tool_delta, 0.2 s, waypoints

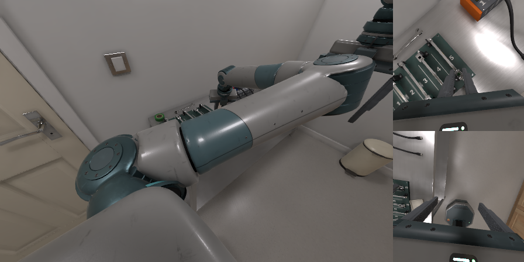R 395 223 345, 0 100 0, 59 0 -81, 128. L 127 453 641, -2 94 34, 100 0 6, 24. Camera 517, 0 69 73, 100 0 0

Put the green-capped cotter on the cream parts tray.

R500500500500500500500 L500500500500500500476
